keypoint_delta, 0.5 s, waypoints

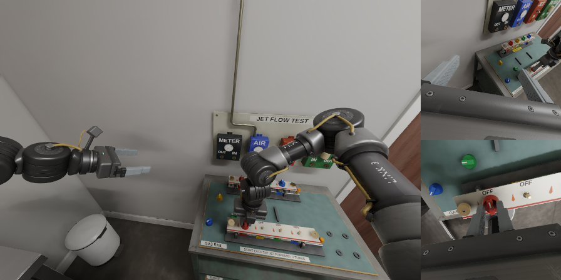R 141 580 289, 0 100 0, 99 0 -13, 22. L -245 325 367, 65 49 58, 67 -1 -74, 110. Base. Camera 712, 0 55 84, 100 0 0

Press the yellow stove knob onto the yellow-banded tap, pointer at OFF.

R485481531495499501504500500 L500500500 B500500500
